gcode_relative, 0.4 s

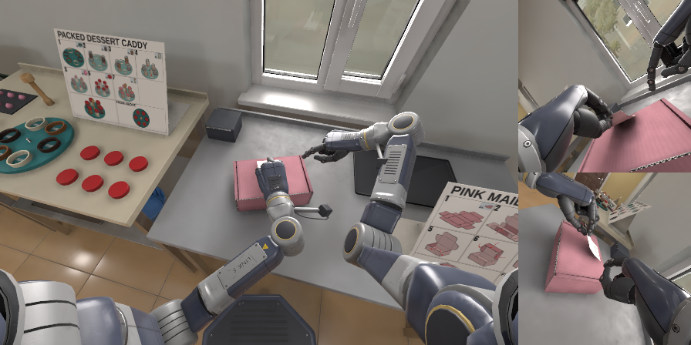R 546 -206 885, 9 23 -97, 34 91 24, 0, tips 32 78 95, 29 109 122, 5 40 64, -10 38 59, -22 38 55. L 496 -41 905, 70 10 -70, -69 -14 -71, 0, tips 15 -40 124, 24 -50 125, 7 -52 125, -10 -43 55, -22 -42 50. Base. Head 0 54. Camera 106 -1 1431, 59 0 -81, 0 -100 0

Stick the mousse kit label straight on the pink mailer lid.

T1 G91 G1 X0.0 Y1.9 Z-0.5 A0.1 B0.0 C0.3 S0.0
T2 G91 G1 X-14.8 Y-1.2 Z-31.0 A0.3 B-2.3 C0.0 S0.3
